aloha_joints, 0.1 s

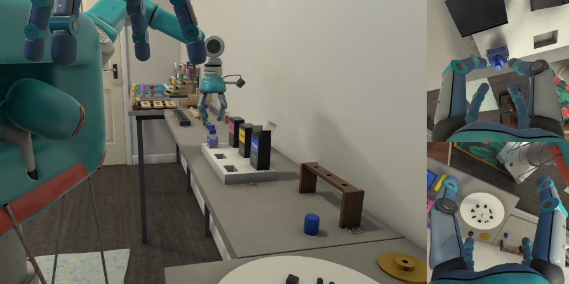R joints 104 56 -55 121 123 -102 5, 295 -140 324, 0 0 -100, 0 100 0, 126, tips 0 -73 123, 72 0 123, 0 72 123, -72 0 123. L joints 48 122 -74 103 -65 65 -50, 264 635 128, 0 -1 -100, 77 -64 1, 45, tips 0 29 124, 30 0 123, 0 -30 123, -30 0 124. Torso joints 469. Base. Camera 424 -423 321, -14 96 -25, 99 15 1
[0.841, 2.135, -1.292, 1.793, -1.137, 1.128, -0.874, 0.36, 0.000, 0.029, 0.124, 0.030, 0.000, 0.123, 0.000, -0.030, 0.123, -0.030, 0.000, 0.124, 1.817, 0.976, -0.965, 2.114, 2.152, -1.775, 0.081, 1.00, 0.000, -0.073, 0.123, 0.072, 0.000, 0.123, 0.000, 0.072, 0.123, -0.072, 0.000, 0.123, 0.469, 0.000, 0.000, 0.000]

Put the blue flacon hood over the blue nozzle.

[0.921, 2.151, -1.261, 1.819, -1.140, 1.222, -0.884, 0.36, 0.000, 0.029, 0.124, 0.030, 0.000, 0.123, 0.000, -0.030, 0.123, -0.030, 0.000, 0.123, 1.818, 0.975, -0.965, 2.111, 2.152, -1.777, 0.080, 1.00, 0.000, -0.073, 0.123, 0.072, 0.000, 0.123, 0.000, 0.072, 0.123, -0.072, 0.000, 0.123, 0.468, 0.000, 0.000, 0.000]
